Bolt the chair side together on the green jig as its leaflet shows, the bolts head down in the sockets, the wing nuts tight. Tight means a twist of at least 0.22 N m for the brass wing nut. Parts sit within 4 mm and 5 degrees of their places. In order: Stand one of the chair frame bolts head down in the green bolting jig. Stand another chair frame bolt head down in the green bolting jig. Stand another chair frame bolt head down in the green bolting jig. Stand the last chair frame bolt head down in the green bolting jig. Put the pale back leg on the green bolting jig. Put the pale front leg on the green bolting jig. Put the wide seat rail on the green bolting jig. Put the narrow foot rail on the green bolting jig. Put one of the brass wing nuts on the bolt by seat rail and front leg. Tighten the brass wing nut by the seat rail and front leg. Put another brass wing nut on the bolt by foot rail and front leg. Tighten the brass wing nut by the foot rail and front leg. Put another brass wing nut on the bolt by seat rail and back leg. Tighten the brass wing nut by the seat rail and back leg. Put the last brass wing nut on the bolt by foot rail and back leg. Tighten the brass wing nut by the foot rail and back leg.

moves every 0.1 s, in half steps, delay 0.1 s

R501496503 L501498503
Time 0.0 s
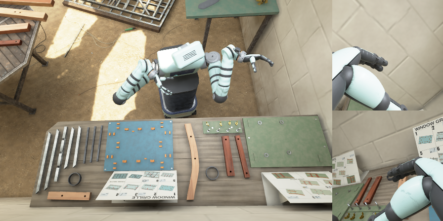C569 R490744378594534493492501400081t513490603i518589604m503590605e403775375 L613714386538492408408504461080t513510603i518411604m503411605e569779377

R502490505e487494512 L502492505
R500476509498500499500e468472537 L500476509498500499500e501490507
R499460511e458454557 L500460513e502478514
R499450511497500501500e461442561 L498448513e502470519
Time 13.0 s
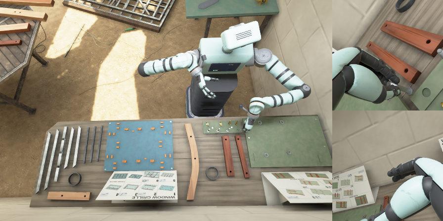C569 R548717359591535476474501403081t513490603i518589604m503590605e451737405 L609797325500600500516500599001t513469605i520455605m505455605e684756371

L612482445500498500500
L612486443
L610488444
L610490444
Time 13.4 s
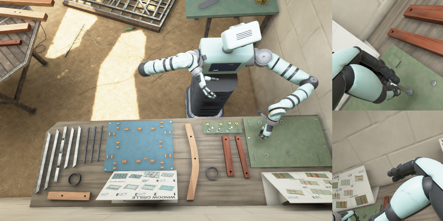C569 R548717359591535476474501403081t513490603i518589604m503590605e451737405 L633794313499600501516500599001t513469605i520455605m505455605e695753382

L610492444
L610494444
L612496445
L609500446
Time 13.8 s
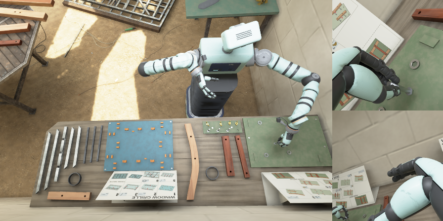C569 R548717359591535476474501403081t513490603i518589604m503590605e451737405 L659793300499600501516499599001t513469605i520455605m505455605e699752388

L595502453
L578504460
L556502472
L534500483
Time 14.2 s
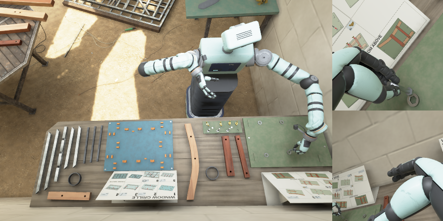C569 R549717359591535476474501403081t513490603i518589604m503590605e451737405 L679794290499600501516500599001t513469605i520455605m505455605e698755386

L514500494
hold
hold
L498496501
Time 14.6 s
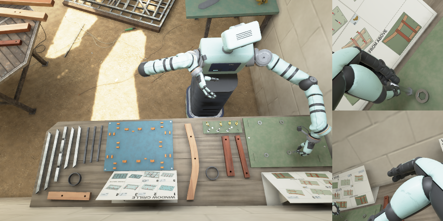C569 R548717359591535476474501403081t513490603i518589604m503590605e451737405 L682795289499600500515500599001t513469605i520455605m505455605e696756384

hold
L499500502498502499500
L497522503500508500500
L496542505502514499500
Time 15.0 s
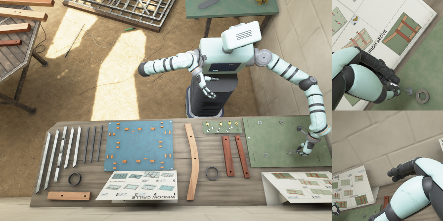C569 R548717359591535476474501403081t513490603i518589604m503590605e451737405 L682796289500600500517500599001t513469605i520455605m505455605e696756384

L499538504501510498500
L499526504500504500500
hold
L499500504
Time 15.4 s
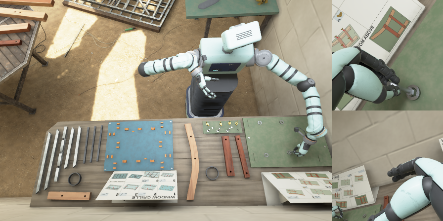C569 R549717359591535476474501403081t513490603i518589604m503590605e451737405 L682804289500600501523499597001t513469605i520455605m505455605e696760384

hold
hold
hold
L498498501500498500500
hold
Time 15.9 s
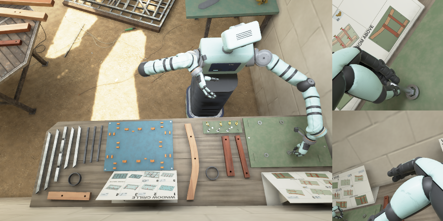C569 R548717359591535476474501403081t513490603i518589604m503590605e451737405 L682804289500600501523499597001t513469605i520455605m505455605e696761384

L499498502
L499500504
L499504504
L499504502
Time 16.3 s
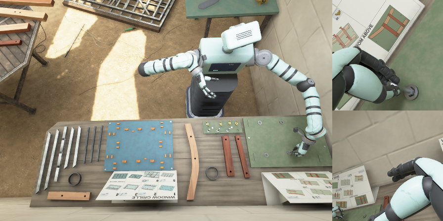C569 R548717359591535476474501403081t513490603i518589604m503590605e451737405 L682805289500600501522499598001t513469605i520455605m505455605e696761384

L499504502
hold
hold
hold
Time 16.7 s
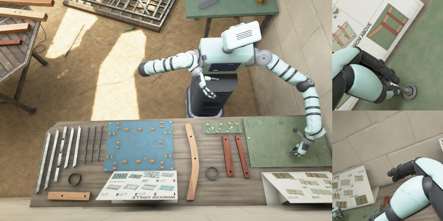C569 R548717359591535476474501403081t513490603i518589604m503590605e451737405 L682806289500600501522499598001t513469605i520455605m505455605e696762384

Li500501500
Lt500499500i500501500
Lt500501500i500499500m500499500
Lt500502500i500498500m500498500
Lt500503500i500497500m500497500
Lt500504500i500496500m500496500
Lt500506500i500492500m500492500
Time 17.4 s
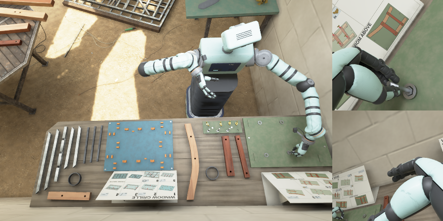C569 R548717359591535476474501403081t513490603i518589604m503590605e451737405 L682806289500600501522499598004t512470605i521454605m505454605e696762384

Lt500504500
hold
hold
hold
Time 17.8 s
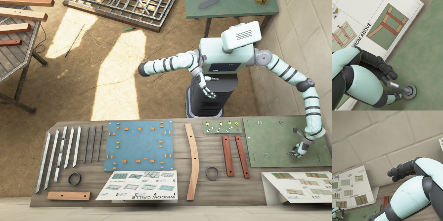C569 R548717359591535476474501403081t513490603i518589604m503590605e451737405 L682806289500600501522499598016t512475605i521446605m505446605e696762384

hold
L494484505
L486462506
L461456518i499500500
L425470535
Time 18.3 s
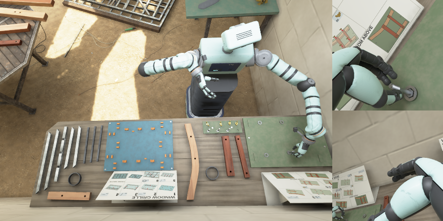C569 R549717359591535476474501403081t513490603i518589604m503590605e451737405 L680802289500600501522499598017t512475605i521446605m505446605e696760384

L404484543
L397490545
L394492544499502502500
L395494545
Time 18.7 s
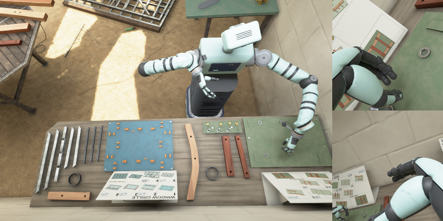C569 R548717359591535476474501403081t513490603i518589604m503590605e451737405 L661798297501600500522500598017t512475605i520446605m505446605e698757387

L395496547
L395496547e479496473
L397498545
L395498545
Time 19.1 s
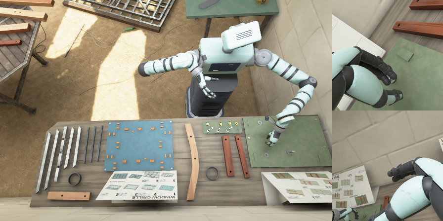C569 R548717359591535476474501403081t513490603i518589604m503590605e451737405 L638798307500600500523500597017t512475605i520446605m505446605e695756383

L395498545500502500500
L397498545
L397500547
L397502545
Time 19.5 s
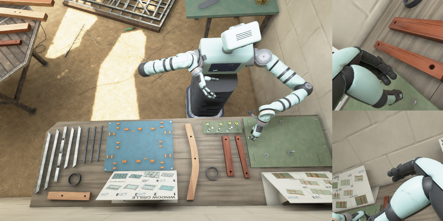C569 R548717359591535476474501403081t513490603i518589604m503590605e451738404 L614798316501600500523500597017t512475605i520446605m505446605e686757373

L405502541
L416502538
L435502531
L458502521499502502500
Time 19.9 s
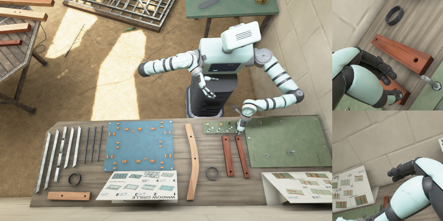C569 R548717359591535476474501403081t513490603i518589604m503590605e451737405 L593799324501600500523500597017t512475605i520446605m505446605e672758364

L478500512
hold
hold
L501496502
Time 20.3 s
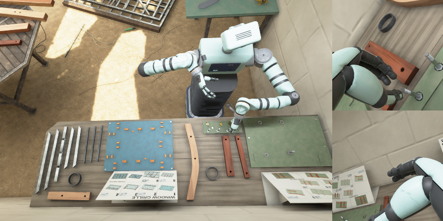C569 R548717359591535476474501403081t513490603i518589604m503590605e451738405 L587800327500600500524500597017t512475605i520446605m505446605e667758361

hold
L501506504
L502522507
L502526507
L501520502
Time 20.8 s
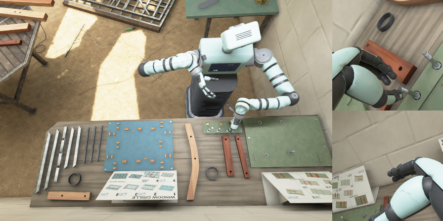C569 R548717359591535476474501403081t513490603i518589604m503590605e451738405 L586803328500600500524500597017t512475605i520446605m505446605e667760361

L501516502
L501514502
L501510502
hold
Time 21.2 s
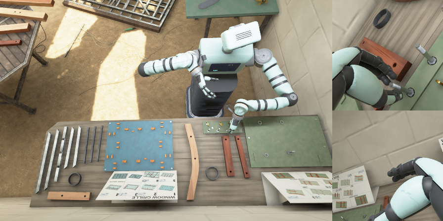C569 R548717359591535476474501403081t513490603i518589604m503590605e451738405 L586807328500600500524500597017t512475605i520446605m505446605e667763362

hold
hold
Lt500494500i500505500m500504500
hold
Li500505500m500504500
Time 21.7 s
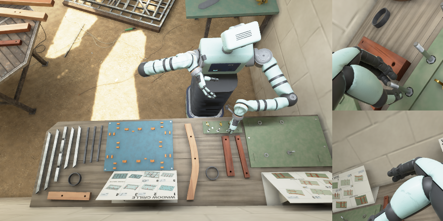C569 R548717359591535476474501403081t513490603i518589604m503590605e451738405 L586808328500600500524500597013t512473605i520448606m505447605e667763362

Lt500495500i500506500m500504500
Lt500495500i500505500m500504500
Lt500495500i500506500m500504500
Lt500495499i500505499m500505500
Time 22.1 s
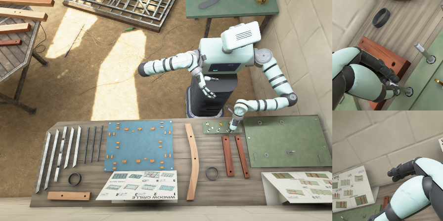C569 R548717359591535476474501403081t513490603i518589604m503590605e451738405 L586808328500600500524500597002t512468605i520454606m505452605e667763362

Lt500497499i500502499m500501500
hold
Lt501497499m500500499
hold
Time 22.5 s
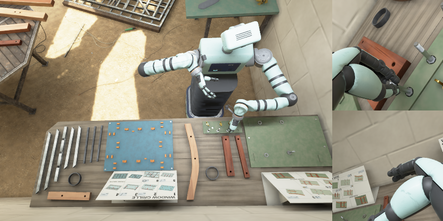C569 R548717359591535476474501403081t513490603i518589604m503590605e451738405 L586808328500600500524500597000t512467605i520455605m505453606e667763362

hold
L501486502
L504472501
L512452493500502500500
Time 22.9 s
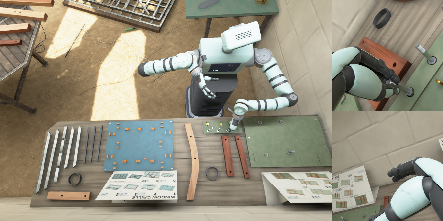C569 R548717359591535476474501403081t513490603i518589604m503590605e451738405 L587806328500600500524500597000t513466605i520455605m506452605e667763362

L528440481500504500500
L558450458500510500500
L585466437500516500500
L598478428500518500500
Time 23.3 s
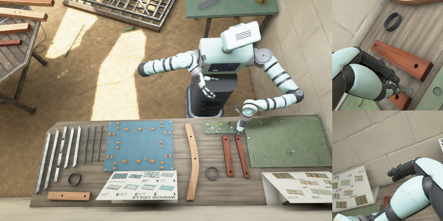C569 R548717359591534476474501403081t513490603i518589604m503590605e451738405 L596796321500600500530500595000t513466605i520455605m506452605e673757364

L598486427500516500500
L598490426500516500500
L598490428500518500500
L598494428498518499500
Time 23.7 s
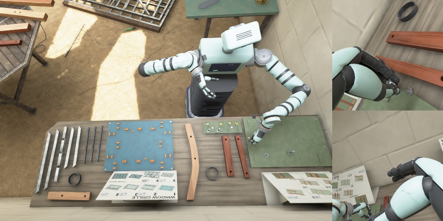C569 R548717359591535476474501403081t513490603i518589604m503590605e451738405 L618793304500600501542499591000t513466605i520455605m506452605e684757372

L596498428498518499500
L587502436498516499500
L571504448498512499500
L550504464499508498500
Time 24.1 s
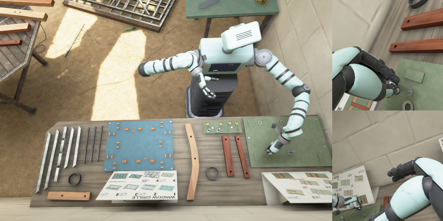C569 R548717359591535476474501403081t513490603i518589604m503590605e451738405 L638794289499600501553500585000t513466605i520455605m506452605e685759373

L531502478499506498500
L513498491
hold
hold
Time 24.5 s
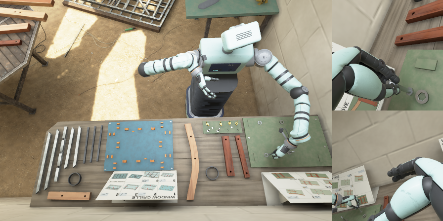C569 R548717359591535476474501403081t513490603i518589604m503590605e451737405 L644795285499600501556500583000t513466605i520455605m506452605e683761371

L499522504498508499500
L500546506498514499500
L500542506
L499524504500502500500
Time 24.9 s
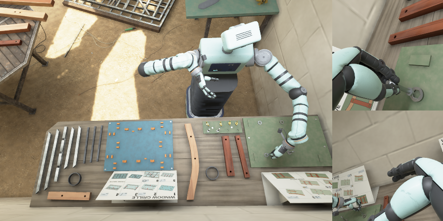C569 R548717359591535476474501403081t513490603i518589604m503590605e451738405 L644801285500600500561500579000t513466605i520455605m506452605e683764371

L499508504
hold
hold
hold
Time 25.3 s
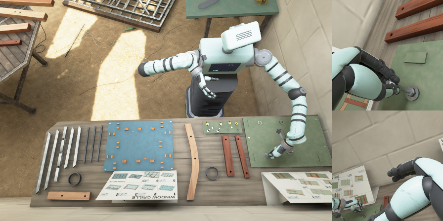C569 R548717359591535476474501403081t513490603i518589604m503590605e451737405 L644803285500600500561500579000t513466605i520455605m506452605e683766372

L500500500500498500500
L500500500500496500500
L501502502500496500500
L501504504
L499504504
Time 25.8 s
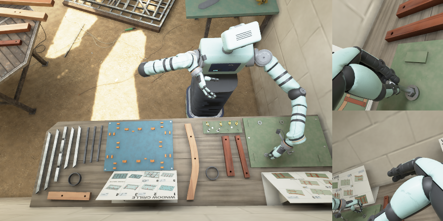C569 R548717359591535476474501403081t513490603i518589604m503590605e451738405 L644804285500600500560500580000t513466605i520455605m506452605e683766372

L499504502
hold
hold
Lt500498500
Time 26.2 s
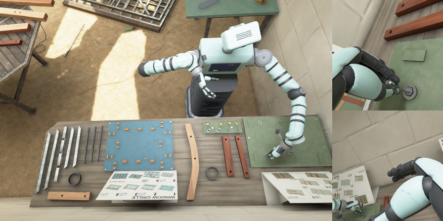C569 R548717359591535476474501403081t513490603i518589604m503590605e451738405 L644806285500600500559500580000t513466605i520455605m506453605e683767372

Lt500499500i500501500
Lt500501500i500499500m500499500
Lt500501500i500498500m500498500
Lt500502500i500497500m500497500
Lt500503500i500497500m500497500
Lt500507500i500494500m500494500
Lt500507500i500494500
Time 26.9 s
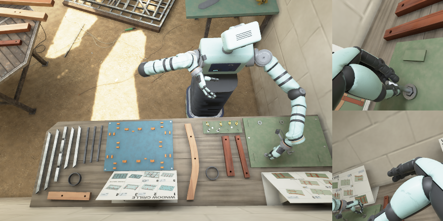C569 R548717359591535476474501403081t513490603i518589604m503590605e451738405 L644806285500600500559500580005t512469605i520452605m506450605e683767372

Lm500497500
hold
hold
hold
hold
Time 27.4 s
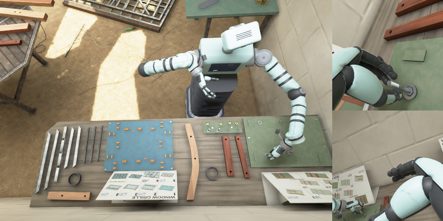C569 R548717359591535476474501403081t513490603i518589604m503590605e451738405 L644806285500600500559500580017t512475605i520446605m506446605e683767372

hold
L499492504
L489472509
L472454519
L439462538500498500500
L409478555
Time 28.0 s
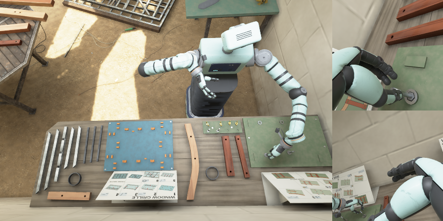C569 R548717359591535476474501403081t513490603i518589604m503590605e451738405 L641801287500600500559500580017t512475605i520446605m506446605e684764372

L394488563
L392492564502498501500
L394494563
L394496563
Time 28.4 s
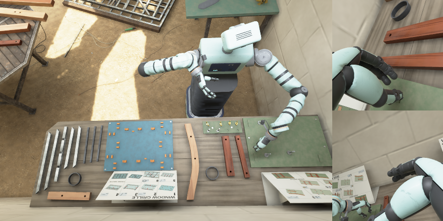C569 R548717359591535476474501403081t513490603i518589604m503590605e451738405 L619798299500600500558500582017t512475605i520446605m506446605e683762371

L394498565
L394500565500498500500
L394500563
L397502562
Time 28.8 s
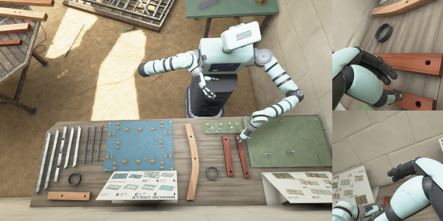C569 R548717359591535476474501403081t513490603i518589604m503590605e451738405 L595798312501600500557500582017t512475605i520446605m506446605e674762365

L409504557501498502500
L423504549
L446502534
L467500522500500500500
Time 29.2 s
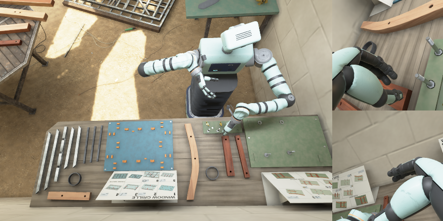C569 R548717359591535476474501403081t513490603i518589604m503590605e451737405 L574799324500600500556500583017t512475605i520446605m506446605e661762359

L486498513
L498498506
hold
hold
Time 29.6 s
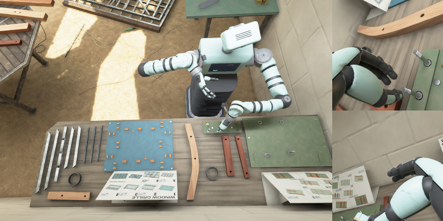C569 R548717359591535476474501403081t513490603i518589604m503590605e451738405 L569800327500600500556500583017t512475605i520446605m506446605e656761358

hold
hold
hold
L504498501
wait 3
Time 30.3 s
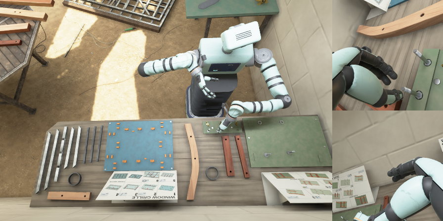C569 R548717359591535476474501403081t513490603i518589604m503590605e451738405 L570800327500600500556500583017t512475605i520446605m506446605e657762358

L501512504
L502526507
L502524507
L501518502
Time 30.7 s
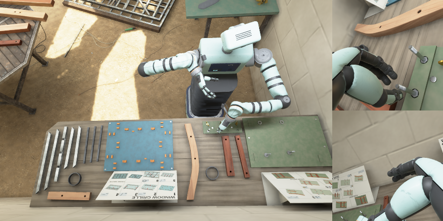C569 R548717359591535476474501403081t513490603i518589604m503590605e451738405 L570804327500600500556500583017t512475605i520446605m506446605e657764358

L501516502
L501512502
L501506502
hold
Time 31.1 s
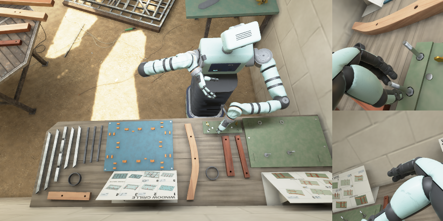C569 R548717359591535476474501403081t513490603i518589604m503590605e451738405 L570808327500600500556500583017t512475605i520446605m506446605e657767359

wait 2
Lt500493499i500506500m500505500
hold
Lt500493500i499506500m500505500
Lt500496500i499506500m500505500
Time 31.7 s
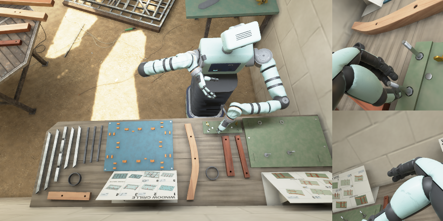C569 R548717359591535476474501403081t513490603i518589604m503590605e451738405 L570808327500600500556500583009t512471604i521450606m506449605e657767359

Lt500496500i500506500m500505500
Lt500495500i500506500m500505500
Lt500499500i500504499m500501500
Lt500498499m500500499
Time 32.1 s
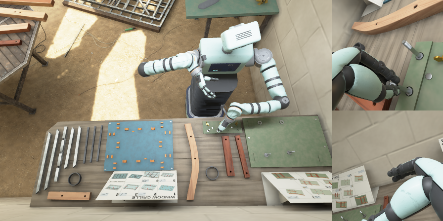C569 R548717359591535476474501403081t513490603i518589604m503590605e451738405 L570808327500600500556500583001t513468605i521455606m506454606e657767359

Li499500499
Li500498500m500501499
Lt501497499
hold
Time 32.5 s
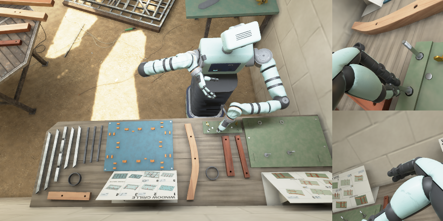C569 R548717359591535476474501403081t513490603i518589604m503590605e451738405 L570808327500600500556500583000t512468605i519459605m506453605e657767359

hold
L501486502
L504474501
L516454503
L536440506500498500500
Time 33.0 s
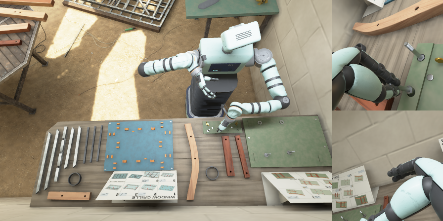C569 R548717359591535476474501403081t513490603i518589604m503590605e451738405 L570806327500600500556500583000t512468605i519459605m506453605e657765359

L572452510500494500500
L607470512500490500500
L621480514500488500500
L625486515500488500500
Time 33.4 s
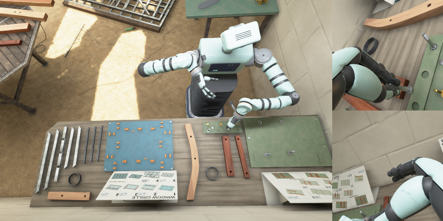C569 R548717359591534476474501403081t513490603i518589604m503590605e451738405 L584796329500600500552500585000t512468605i519459605m506453605e671758363

L623490515501490498500
L623492515502490499500
L623492515502488499500
L623492515501488498500
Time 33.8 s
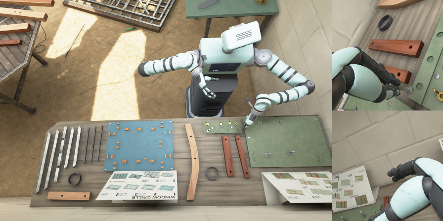C569 R548717359591535476474501403081t513490603i518589604m503590605e451738405 L611794332499600499545501589000t512468605i519459605m506453605e692754379

L623494515501490498500
L623496515502490499500
L623496515500490500500
L621498514500488500500
